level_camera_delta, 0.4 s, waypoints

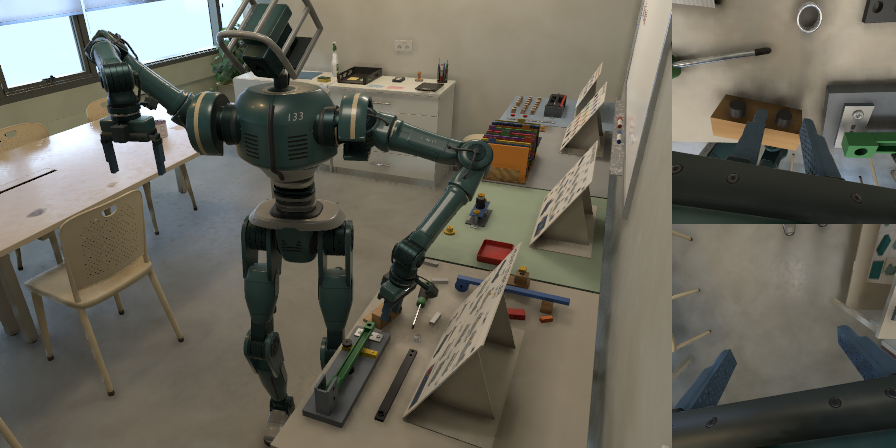R -479 442 1160, 0 100 0, 98 0 -19, 110. L 115 873 1154, -20 96 18, -66 0 -75, 36. Base. Camera 925, -2 46 89, 100 3 0

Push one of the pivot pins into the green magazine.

R500500500 L500516500499500499500 B500500500
